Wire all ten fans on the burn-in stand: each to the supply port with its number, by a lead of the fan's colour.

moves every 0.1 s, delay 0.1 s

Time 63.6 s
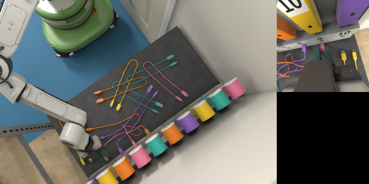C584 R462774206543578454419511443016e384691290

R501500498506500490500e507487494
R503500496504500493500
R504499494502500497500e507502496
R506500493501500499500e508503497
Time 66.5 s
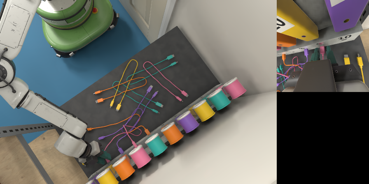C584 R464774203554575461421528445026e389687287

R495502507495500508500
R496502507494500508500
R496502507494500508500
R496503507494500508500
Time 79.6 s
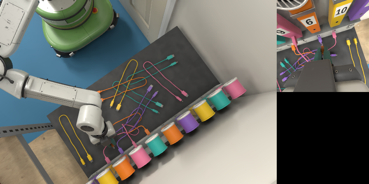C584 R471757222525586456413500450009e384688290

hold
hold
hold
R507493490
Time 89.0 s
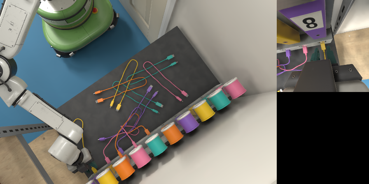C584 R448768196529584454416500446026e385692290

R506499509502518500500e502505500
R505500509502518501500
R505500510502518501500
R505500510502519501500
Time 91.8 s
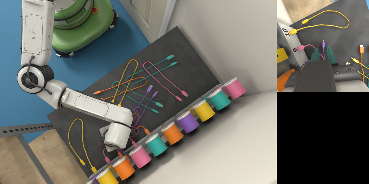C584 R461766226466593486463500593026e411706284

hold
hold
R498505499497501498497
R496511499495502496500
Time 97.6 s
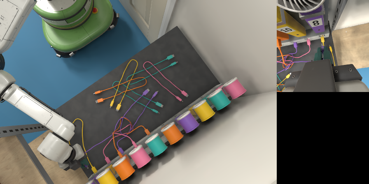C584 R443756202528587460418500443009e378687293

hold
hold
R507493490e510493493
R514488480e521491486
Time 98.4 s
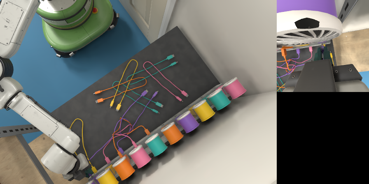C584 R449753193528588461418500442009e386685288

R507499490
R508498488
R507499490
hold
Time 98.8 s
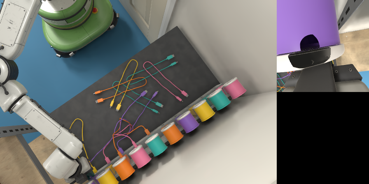C584 R450752191527589463418501442010e391684286

R505500493
hold
R505500494
R501500499
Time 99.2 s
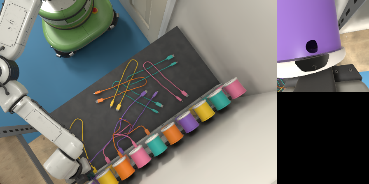C584 R451752191527589463418500442009e391684285

R498500503
R498500504
hold
hold
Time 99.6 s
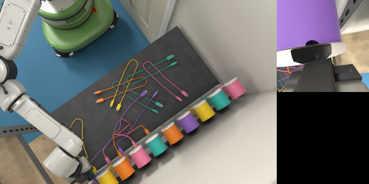C584 R451753191528587460418499442009e389685286

R498500504501500500518
hold
hold
R498499503
hold
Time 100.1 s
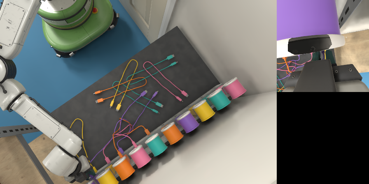C584 R450753192528588460418500442025e389685287

hold
R500498501
R495489506499501500500
R488480511498503500500
R482484512494507499500e471491516
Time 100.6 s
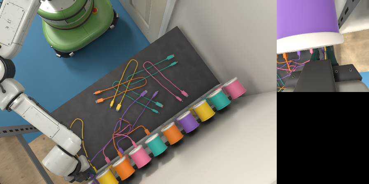C584 R449751193527587460418500443027e387684287

R479495511491510499500
R477503511490512499500
R478508509490512499500
R484524507492509499500
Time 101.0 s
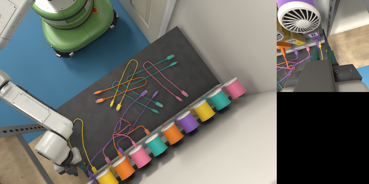C584 R440747198522582447411495455027e375684295

R491539504495505499500e497536511
R496546502497503500500
R496545502
R497540502499501500500
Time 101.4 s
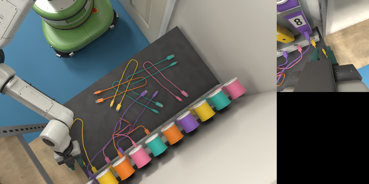C584 R435761199517577438407492465027e372699300

R497530501499501500500
R499517501e504511502
Re501502500
hold
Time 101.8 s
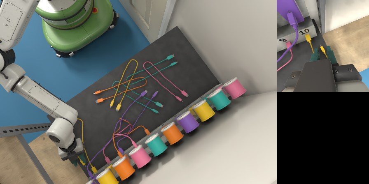C584 R434774200516576437406492466027e375709303

R500499500
R500500500
R500503499502501501500
R500507498504502502500
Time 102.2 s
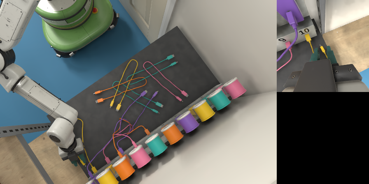C584 R434775200516576437406492466027e374709303

R501508497505502502500
R500508497506502502500
R500508497506502502500
R500508498506502502500
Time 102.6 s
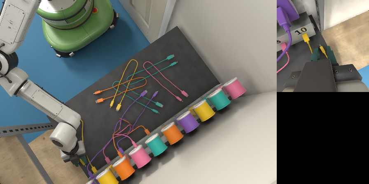C584 R435779199512582443406491468027e378707299

R501508498506502502500
R501507498505501502500e511492490
hold
hold
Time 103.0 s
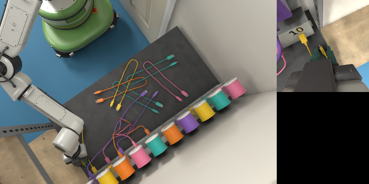C584 R435782198508586450405491469027e383705295

hold
R500500500
R500500500500500500472
hold
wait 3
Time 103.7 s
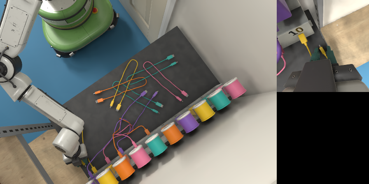C584 R435782198508586450405491469023e384704294

hold
hold
hold
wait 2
R499487505
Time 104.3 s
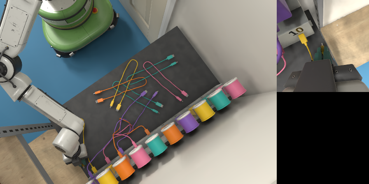C584 R435782198508586450405491469009e384704294

R499473511501499500500
R502464521502496499500
R508464528503493499500e476474509
R517464528504490498500e484471503
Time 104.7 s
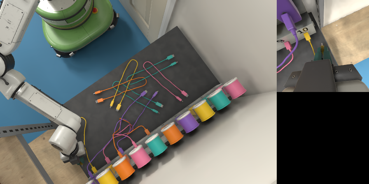C584 R435773203510586451406492467009e378699296

R526465522504489498500e493471498
R535468516505488498500e505475491
R539474510505488499500e514478486
R537487501504490499500e520486484
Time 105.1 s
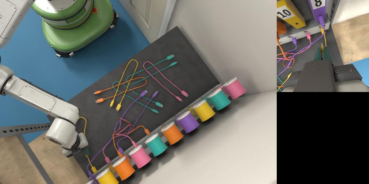C584 R445758212519589458412497452009e374688296

R530499495502493499500
R517502495501496499500
R505501498
hold
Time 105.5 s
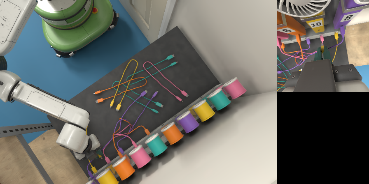C584 R458755212525590464418500443009e382685290

hold
R508495489
R515491479
R515492480
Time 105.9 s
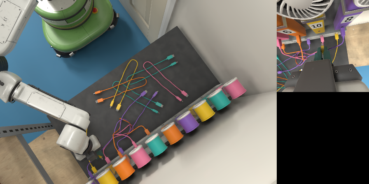C584 R459755210525590464418500443009e383685289

R510494485
R508497488e513495494
R507499490e513498494
R508500489e512501495
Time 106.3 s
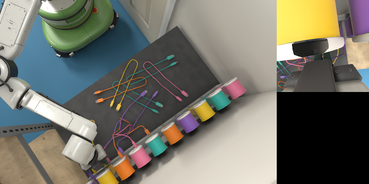C584 R464752203525590464418500443009e391683285

R508500489
R507500491
R506500492
hold
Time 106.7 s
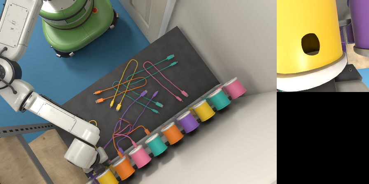C584 R465752201524591467418500443009e395683284

hold
R502499498
R498499502
R498499503
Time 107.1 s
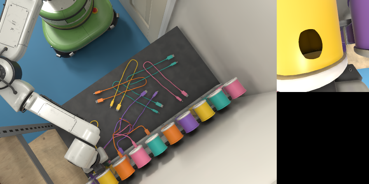C584 R465752201524591466418500443009e394683284

hold
hold
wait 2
R499499503500500500511
hold
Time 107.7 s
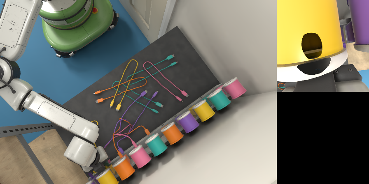C584 R465752201525590464418500443009e393684285

R498499503
R498499503501500500500
hold
hold
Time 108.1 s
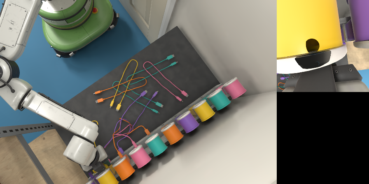C584 R465752202525590464418499443020e392684285

R500498502
R499488508500499500500
R500480516500498500500
R512484526499495499500e489489504
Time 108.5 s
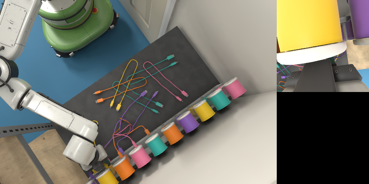C584 R465752203525590464418500443020e391683286

R527493533499492499500e495496502
R535499536499490499500e500501500
R536502536499490499500e504503498
R536501536499490498500e506503497
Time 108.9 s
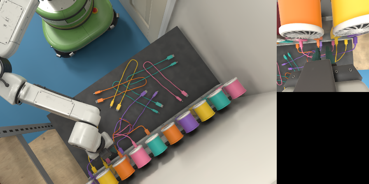C584 R474746217530589466425500434020e388680287

R537502536499490498500e507505497
R536506536499490499500
R534511535499490499500
R532520532499491498500
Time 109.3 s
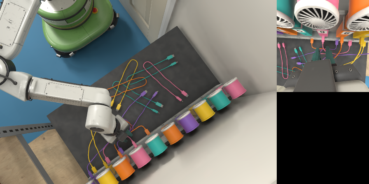C584 R490748232536588469435500424020e391683285

R529528529499492498500e513523498
R527532528499492499500
R527533527499492499500
R527533527500492498500
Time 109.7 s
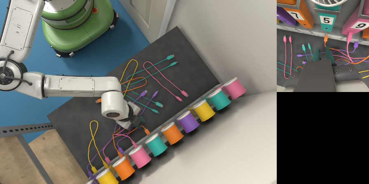C584 R502758245542587472446499416020e397692284

R526532526500493498500
R522528522499494499500e516521502
R517521517499495499500
R509511510
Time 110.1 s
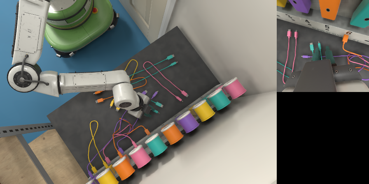C584 R513772256546586477455500411020e404704285

hold
hold
hold
R502506499499499499500
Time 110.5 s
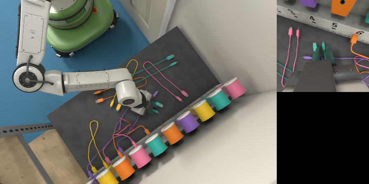C584 R516775258547585477457500410020e406706286

R504513497499499497500
R505516497499500497500
R504514496498500497500
R503509498
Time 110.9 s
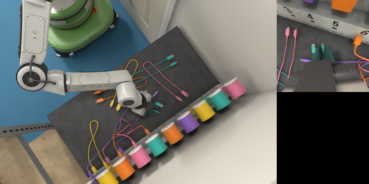C584 R517781257550583476457500409020e406711287

hold
hold
hold
R500499500500500500479
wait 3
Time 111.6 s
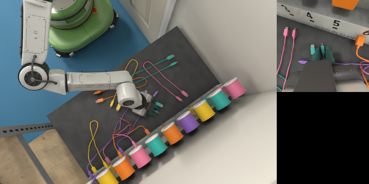C584 R518782257551582476458500409020e406713288

hold
hold
hold
hold
R498492500500501500500
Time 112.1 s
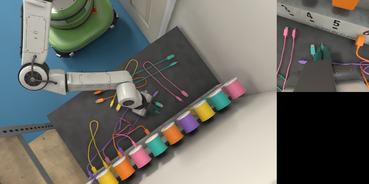C584 R518782257551582476458500409009e406713288

R494478499500503500500
R489471495500507500500e488486497
R485473488501513500500e489490499
R483476484501516500500e492494500
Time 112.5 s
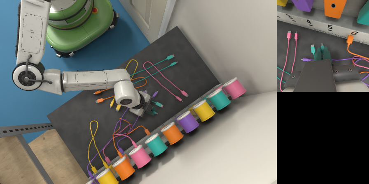C584 R514773255549582472451500413009e403710288

R483478483500518501500
R483479483500518501500
R483479482500518501500
R484480484500517501500
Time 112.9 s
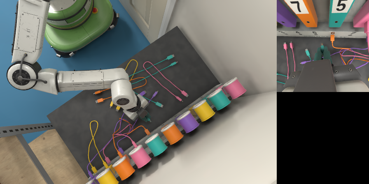C584 R507764248540583461430500429009e400708288

R487483487500514500500
R491489491500509500500e499493498
R495495495e500494498
R499499499
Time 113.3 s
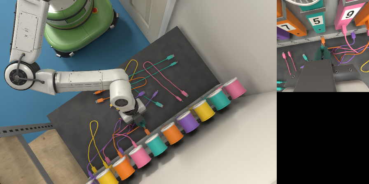C584 R502758243532583455418500442009e400706287

R500500501500500500500
hold
R504495495
R511488485
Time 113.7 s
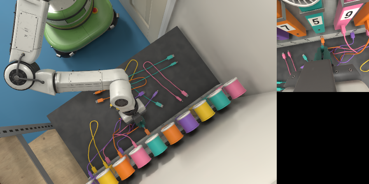C584 R502758243532583455418500443009e400706287

R515486480
R513489482
R510494486
R508498489e509494496
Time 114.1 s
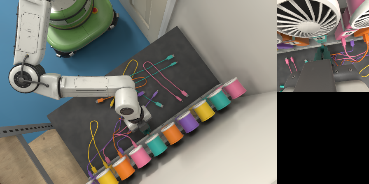C584 R507753236532583455418500442009e406702284

R507499490
R510499486
R510499484
R507502489
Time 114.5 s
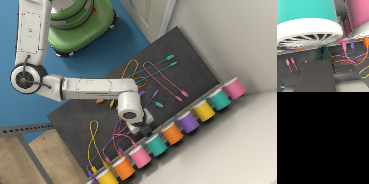C584 R510752232530585456418500442010e409700283

hold
hold
R501500499
R499500502
R498500503
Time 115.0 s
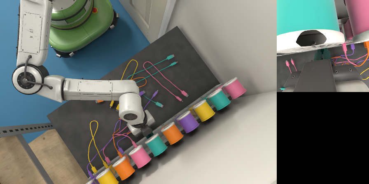C584 R510752232531584455418500442009e410700283

hold
hold
R499500503501500500511
hold
hold
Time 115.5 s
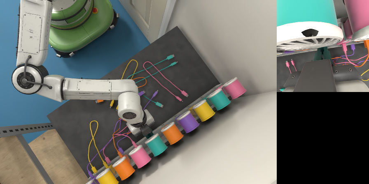C584 R510753232532583454418500443009e409701283

hold
hold
hold
R497500504
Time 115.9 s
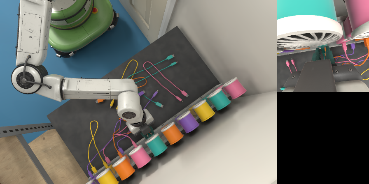C584 R509753233532583455418500443020e408701283

R493502510
R490505514
R490507514e487505505
R493506511
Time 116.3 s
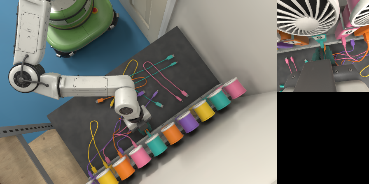C584 R506754237532583455418500442020e405703285

hold
R499501501
hold
hold
R500500501500500500489
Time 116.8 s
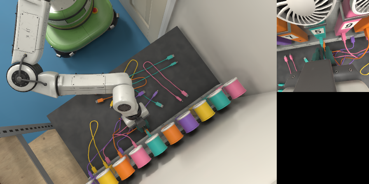C584 R505755239532583455418500443020e403704286

hold
hold
R500499500
hold
hold
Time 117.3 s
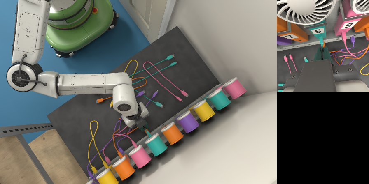C584 R505755239532583455418500443009e403704286

R501500498
R503500496
R504500495
R504499494
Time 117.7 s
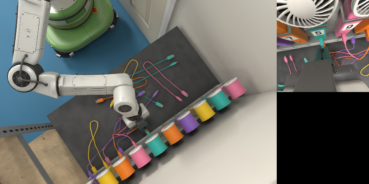C584 R506755238532583455418500442009e404704285

R504499493
R505498492
R506498491
hold
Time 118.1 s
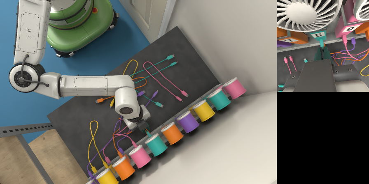C584 R506756237531584456418500443009e405704285

hold
hold
R502498497
R498498502
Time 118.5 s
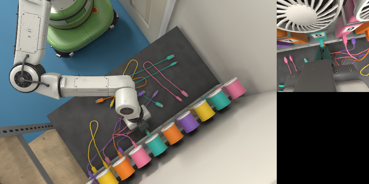C584 R506756237530585456418500443009e406703285

R498499503e494500502
hold
hold
hold
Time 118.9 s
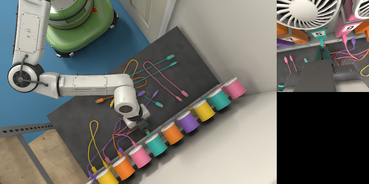C584 R506755238532583455418500443009e404703285

hold
R499499501500500500516
hold
R500500500
